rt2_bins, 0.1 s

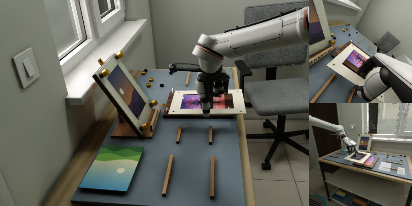R 502 -470 88, 0 3 -100, -9 -100 -3, 34, tips 21 38 176, 34 94 178, 9 94 178, -15 61 79, -31 59 72. Base. Camera 552 486 632, 12 -88 -47, -99 -8 -10

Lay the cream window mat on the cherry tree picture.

0 126 117 127 128 128 128 218 128 128 128 128 128 128 128 128 128 128 128 128 128 128 128 128 128 128
